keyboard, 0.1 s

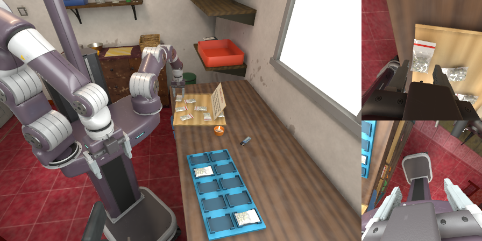R -224 460 396, 0 100 0, -69 0 -72, 94. L -45 735 1254, 0 100 0, 99 0 -13, 54. Base. Camera 785, -3 61 79, 100 4 0

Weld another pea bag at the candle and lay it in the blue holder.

-
